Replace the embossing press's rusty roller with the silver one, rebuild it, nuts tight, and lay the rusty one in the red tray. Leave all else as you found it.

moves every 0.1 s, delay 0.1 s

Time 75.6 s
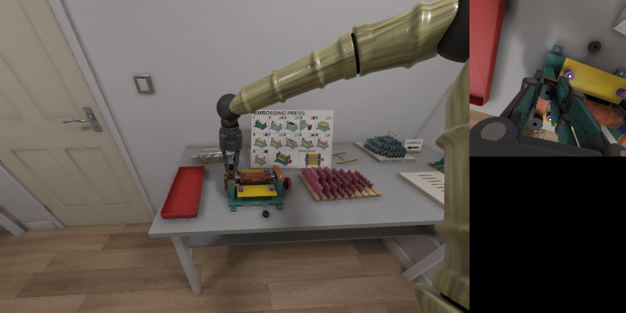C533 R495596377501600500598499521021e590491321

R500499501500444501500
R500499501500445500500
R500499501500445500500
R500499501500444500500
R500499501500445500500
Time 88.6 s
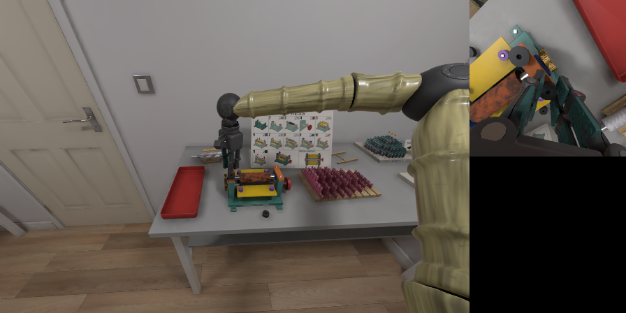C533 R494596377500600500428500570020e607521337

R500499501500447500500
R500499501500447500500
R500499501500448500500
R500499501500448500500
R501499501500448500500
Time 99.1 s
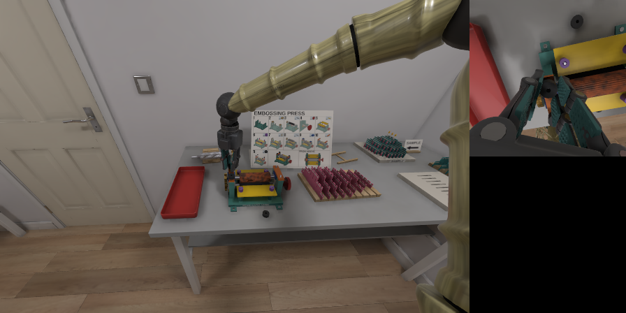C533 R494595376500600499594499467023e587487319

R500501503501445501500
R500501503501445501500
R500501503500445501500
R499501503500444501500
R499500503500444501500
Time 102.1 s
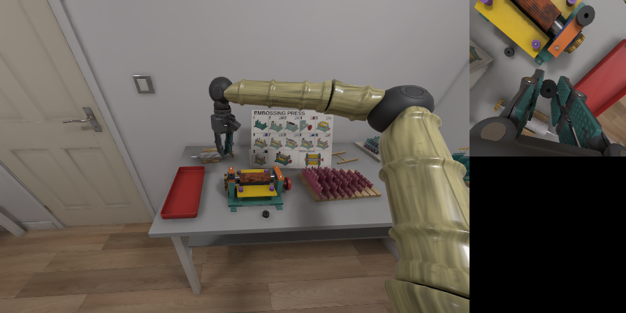C533 R486586392501600498408500460023e597530346

R483540531501541500500
R488551522501541500500
R493553513501541500500
R496552506501539501500
R498548503501534501500
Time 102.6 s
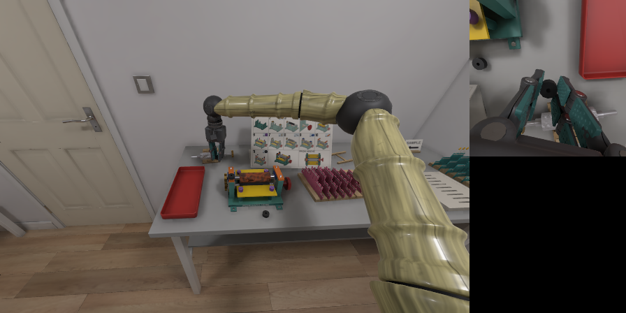C533 R477607408501600499407501537023e582535353

R500537501501522500500
R500523499500509500500
R500510499500502500500
hold
hold
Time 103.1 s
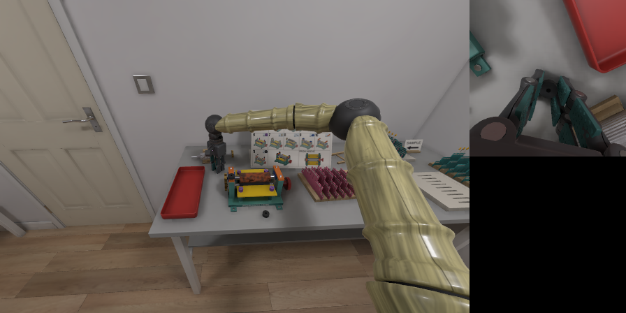C533 R477624409500600499425500566023e581540355

R500501500500500500511
hold
hold
hold
hold
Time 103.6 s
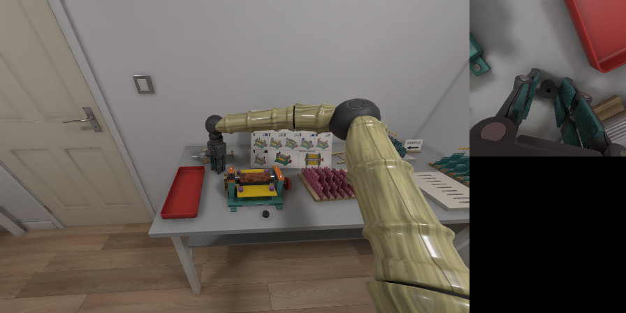C533 R477624409500600499425500566034e581540355

hold
R500486499500506500500
R500471499500514500500
R500458497500530500500
R501453495500545500504
R503450491500551500500
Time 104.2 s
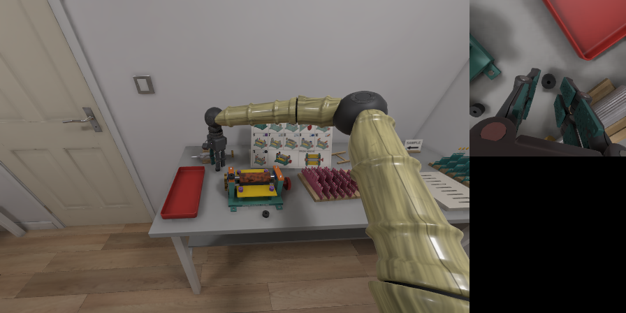C533 R477613408500600500444500583034e581533352

R505452485499551500500
R508458478499550500500
R511464472499549499500
R513473467500548499500
R515482462500548500500
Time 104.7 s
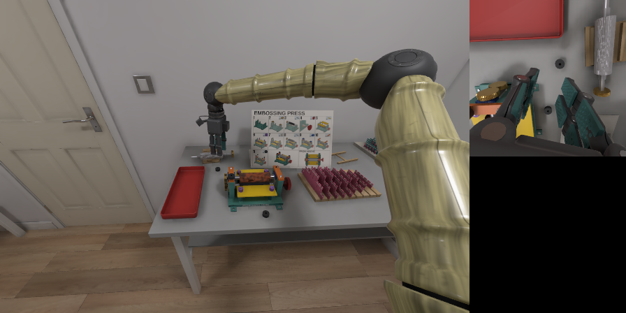C533 R481589398500600500536500593038e584512340

R516490459499547500500
R517496458499547500500
R517501456499549500500
R517505455499549500500
R516510458499547500500
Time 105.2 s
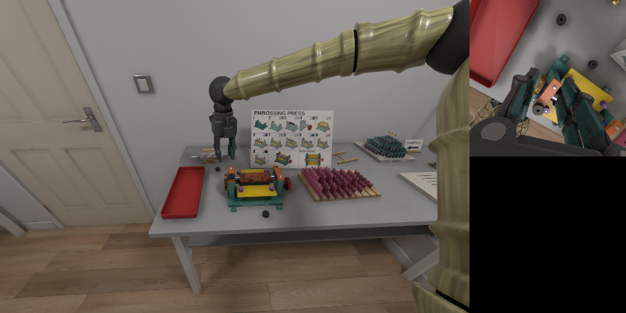C533 R490584376500600500596500528038e592492322

R511516470499538500500
R506518483499526499500
R502512494499513499500
hold
hold
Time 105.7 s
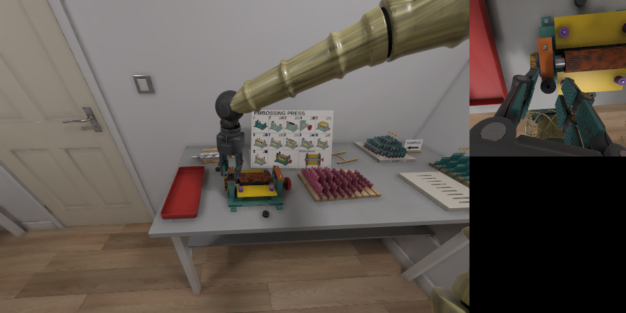C533 R495591362500600500595500468038e591482310

R500500500500500500500
hold
hold
R500503499
R500507499
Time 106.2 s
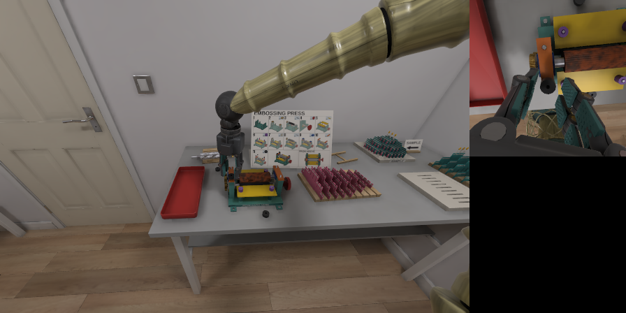C533 R495592362500600500595500467038e591482310

R500509499
R500509500
R500507500
R499504500
hold
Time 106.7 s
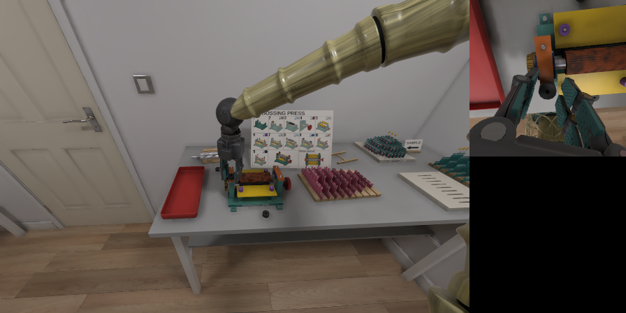C533 R496596362500600500595500468038e590483312

hold
R500500500500500500462
hold
hold
hold
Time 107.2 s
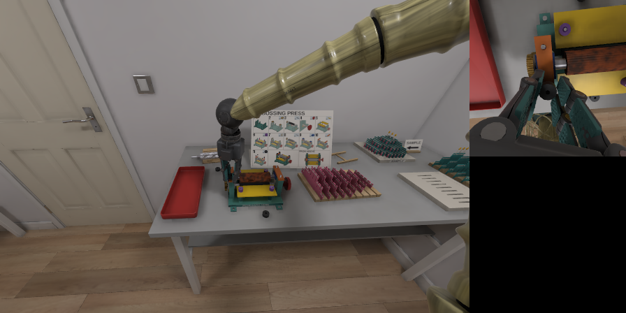C533 R496596362500600500595500468022e590483312

hold
hold
R500500500500477500500
R500499500500453500500
R500499500500445501500
R500499500500445501500e522528519
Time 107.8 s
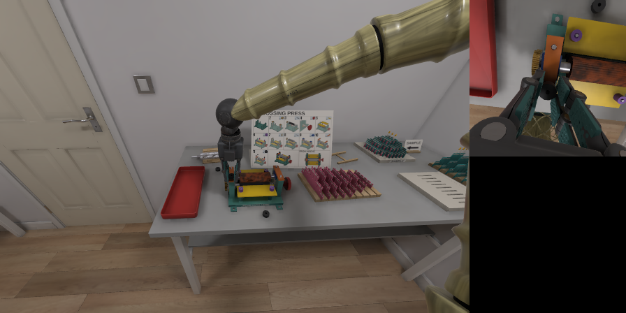C533 R496596362501600500600499501022e595488316

R500499500500446501500
R500499500500445500500
R500499500500445500500
R500499500500445501500
R500499500500445500500
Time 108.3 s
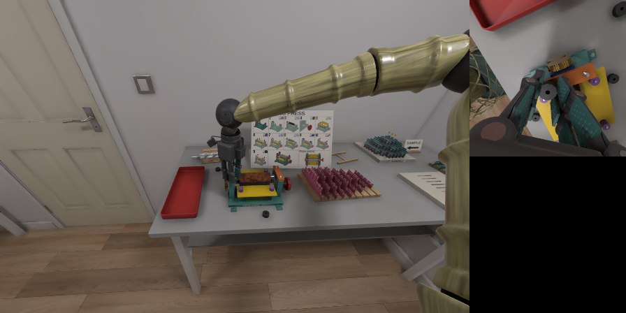C533 R495596362501600500549500587022e605503325

R500499500500445500500
R500499500500447500500
R500499500500447500500
R500499500500448500500
R500499500500448500500
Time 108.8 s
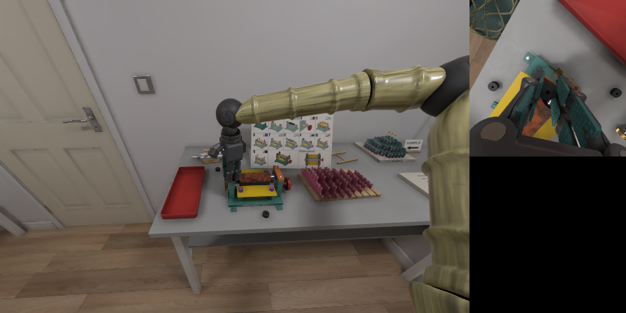C533 R495596362500600500450500586022e610517332

R501499500500448500500
R501499500500448500500
R501499500500448500500
R500499500500448500500
R501499500500449500500e503521508
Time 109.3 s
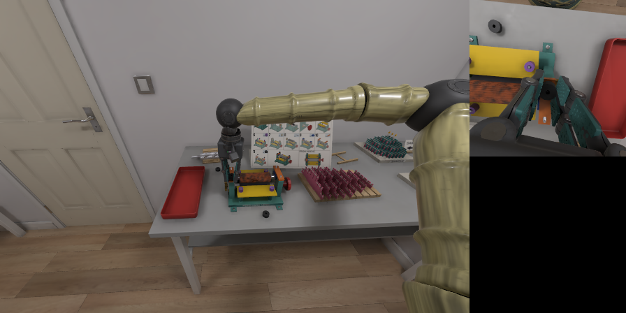C533 R495596362500600500400500495022e613529338

R501499500500448500500
R501499500500447500500
R501499500500448500500
R501499500500459500500
R501499500500479500500
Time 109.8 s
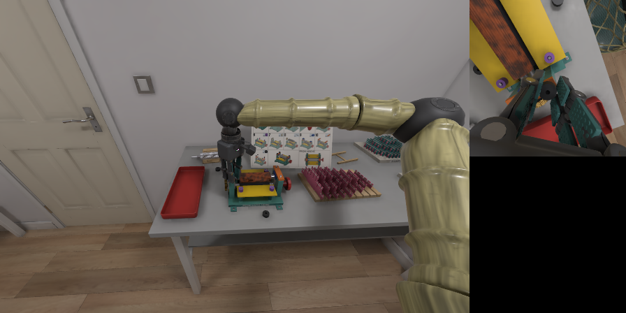C533 R495596362500600500442500419022e614537341

R501499500500494500500
hold
hold
R501499500500502500512
R501499500500506500500
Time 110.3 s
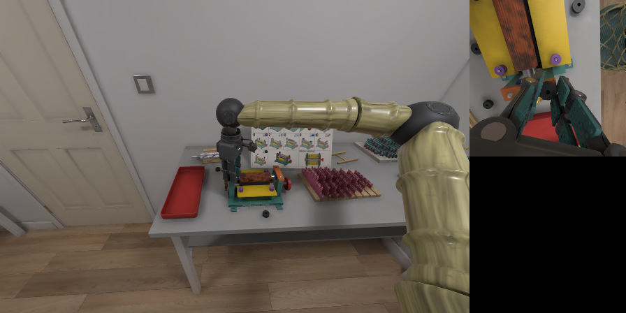C533 R495596362500600500458500409022e614539342

R501499500500524500500
R499500500500542500500
R498500500500551500500e498485495
R499500499500552500500
R500500499500552500500
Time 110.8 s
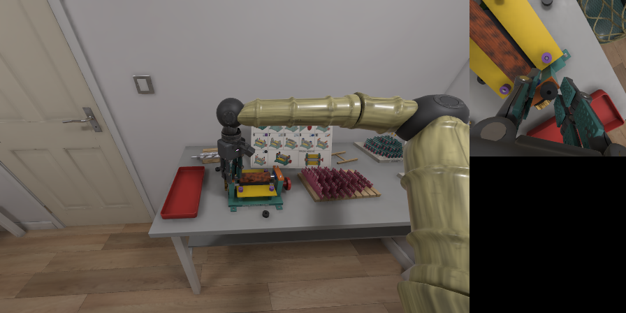C533 R495596362500600500417500444034e614534340

R500499500500552500500
R500499500500552500500
R499499500500552500500
R499500499500551500500
R499500499499552500500
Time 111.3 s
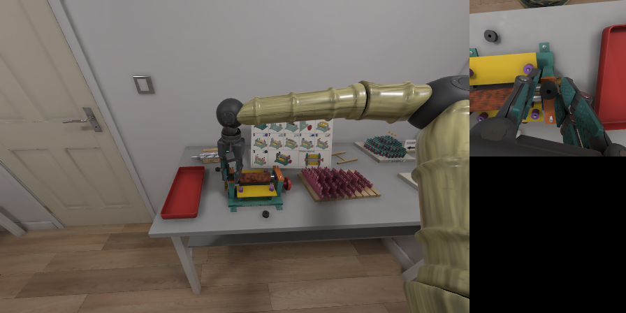C533 R495596362500600500408500539034e612524336

R500499500499551500500e496484492
R500499500500551500500
R500500500500553500500
R500499500500554500500
R499499500500554500500
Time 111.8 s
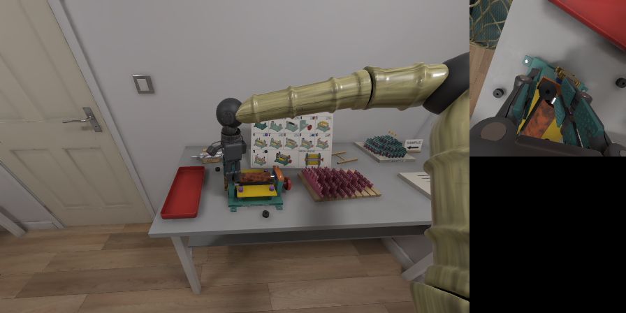C533 R496596362500600499484501599034e609513331

R499500500500554500500
R500499500500554500500
R500499499500554499500
R500499499500554499500
R499500500500554500500
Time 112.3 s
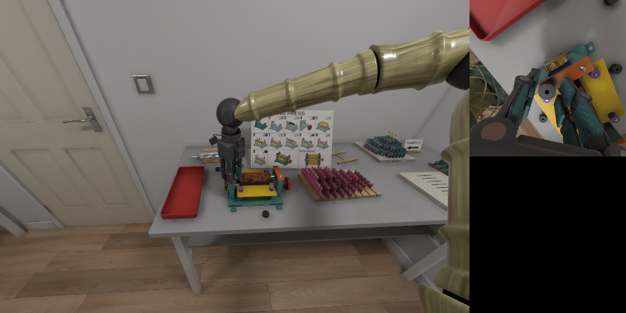C533 R496596362500600499577500564034e602499323

R499500500500554500500
R500499499500555500500
R499499499500555500500
R499499500500554500500
R500500501500554499500
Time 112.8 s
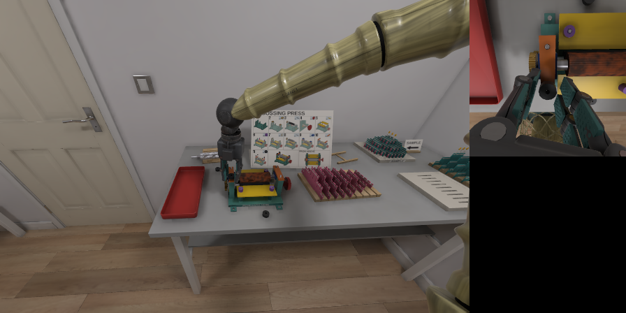C533 R495596362500600499590500457034e588481310

R500500500500554499500
R499499499500533500466
R500499499500489500500
R501500501500457500500e525519518
R500501501500446500500
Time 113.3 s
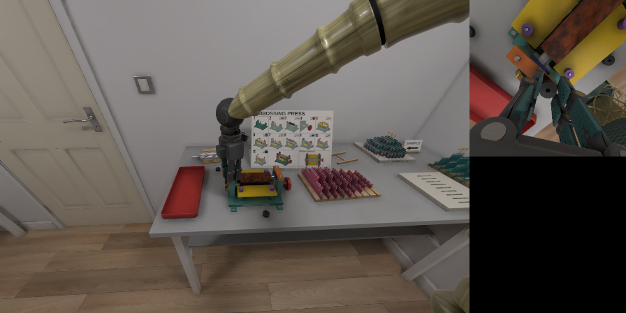C533 R496596362500600500559499419022e582475305

R500501500501445500500
R500501500500444501500
R500501500500444501500
R500501500500444501500
R500501500500444501500
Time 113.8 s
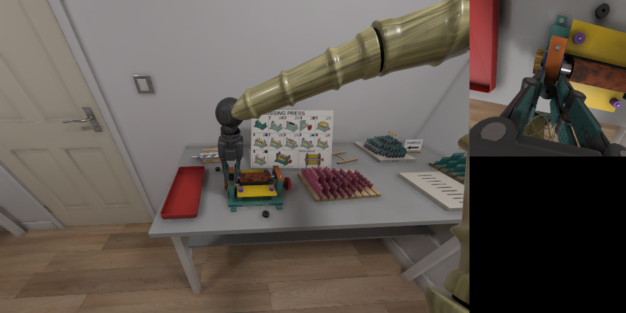C533 R495596362501600500600499509020e596490317

R500501500500444501500
R500501500500445501500
R500501500500444500500
R500500500500445500500
R500500500500444500500
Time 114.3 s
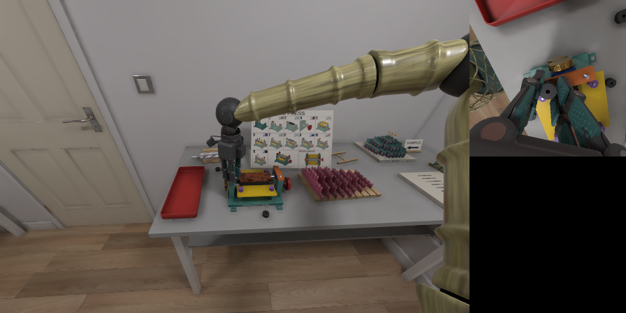C533 R495596362500600500542500591020e606505327

R500500500500444500500
R500501500500446500500
R500501500500447500500
R500501500500447500500
R500501500500447500500
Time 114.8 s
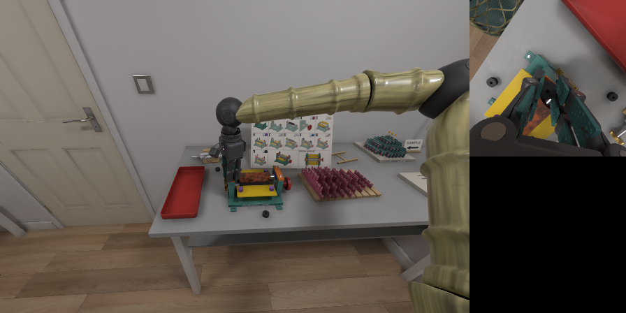C533 R495596362500600500444500583020e611518333

R500500500500447500500
R500500500500447500500
R500501500500448500500
R501501500500448500500
R501501500500449500500
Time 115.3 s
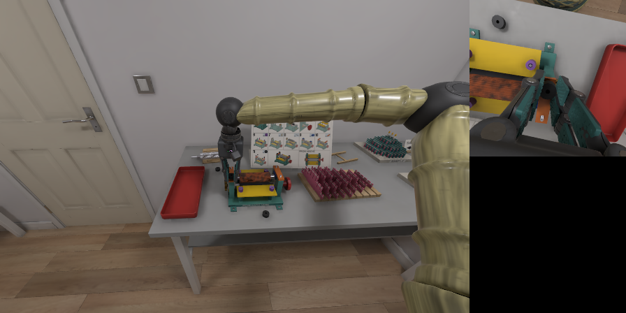C533 R495596362500600500400500496020e613529338

R501501500500448500500e503521508
R501501500500448500500
R501501500500450500500
R501501500500466500500
hold
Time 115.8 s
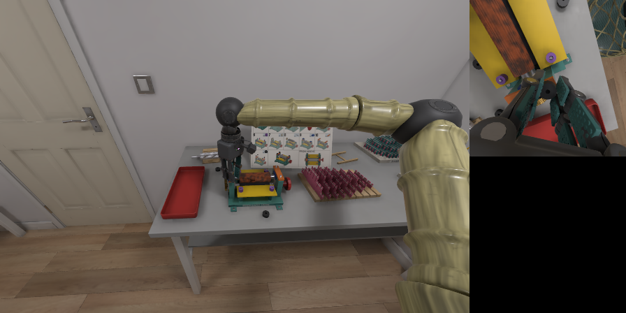C533 R495596362500600499447500415020e614538342

R501501500500498500500
hold
R501501500500500500513
R501501500500501500500
R501501500500504500500
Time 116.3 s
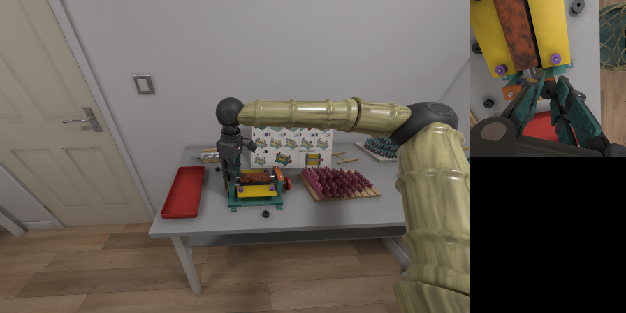C533 R495596362500600500459500409021e614539342

R500500500500520500500
R499499500500540500500
R499499500500550500500e498486495
R500499500500552500500
R500499500500551500500
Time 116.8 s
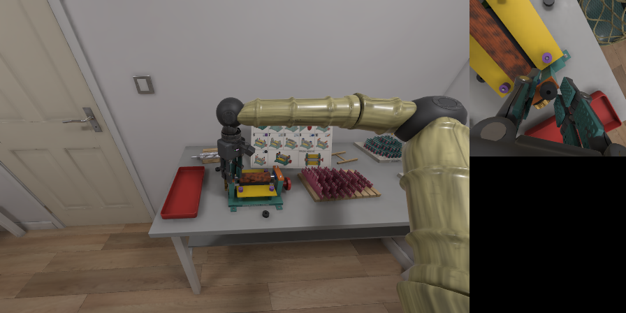C533 R496596362500600499419500441034e614535341

R500500499500551500500
R499500500500552500500
R500499500500552500500
R500499500500552500500
R499499499500552500500e495483493
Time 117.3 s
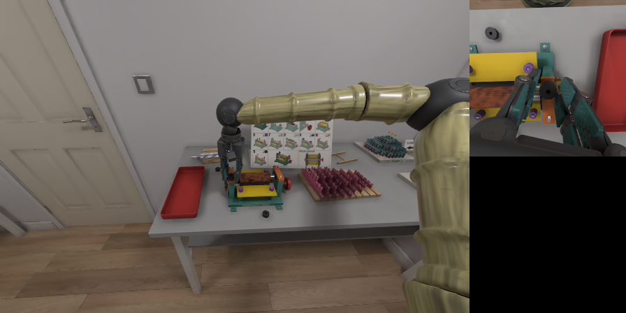C533 R496596362500600500406500535034e613525336

R499500499500551500500
R500500500500552500500
R500499500500552500500
R499499500500554500500
R499500500500554500500
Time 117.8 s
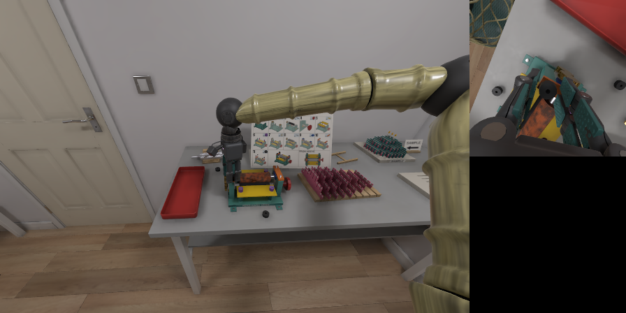C533 R496596362500600500479500598034e609514331

R500500500500555500500
R500499499500554500500
R499499500500553500500
R499499500500554500500
R500499500500555500500
